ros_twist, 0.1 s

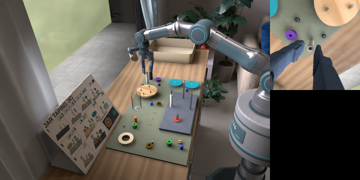R 614 -463 104, 0 0 -100, 99 17 0, 28. Base. Camera 677 841 856, 1 -82 -57, -100 4 -8

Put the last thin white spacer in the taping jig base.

twist: {linear: {x: -0.012, y: -0.001, z: -0.083}, angular: {x: 0.00, y: 0.00, z: 0.00}}
gripper: {position: 0.028}
cmd_vel: {linear: {x: 0.000, y: 0.000}, angular: {z: 0.00}}
